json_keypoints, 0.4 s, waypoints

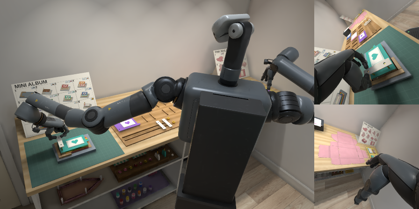R 538 -282 338, 0 0 -100, 100 0 0, 96, tips 17 -13 122, 29 106 123, 6 107 125, -18 107 121. L 54 742 78, 4 4 -100, -81 58 -1, 6, tips 17 -30 108, 25 -60 109, 6 -45 64, -13 -42 57. Base. Camera -700 115 847, 84 15 -52, 21 -97 7
{"right": {"points": [537.9, -282.0, 458.3, 479.8, -281.8, 338.3, 595.8, -281.8, 338.3], "thumb": [16.8, -12.7, 121.9], "index": [29.1, 106.0, 123.5], "middle": [5.6, 107.0, 124.6], "ring": [-18.0, 106.8, 121.1]}, "left": {"points": [49.3, 737.2, 198.3, 43.8, 749.2, 78.3, 65.0, 734.0, 78.7], "thumb": [17.1, -29.9, 107.6], "index": [25.1, -59.9, 109.2], "middle": [5.6, -45.0, 63.8], "ring": [-13.5, -42.0, 57.0]}, "base": [0.0, 0.0, 0.000]}

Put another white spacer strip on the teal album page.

{"right": {"points": [538.1, -282.1, 458.2, 480.0, -281.9, 338.2, 596.0, -281.9, 338.2]}, "left": {"points": [48.4, 737.9, 196.5, 45.3, 748.1, 76.6, 61.5, 736.5, 76.8], "thumb": [18.2, -36.4, 105.2], "index": [25.1, -54.7, 106.5], "middle": [5.6, -44.5, 63.8], "ring": [-13.3, -41.6, 57.2]}}
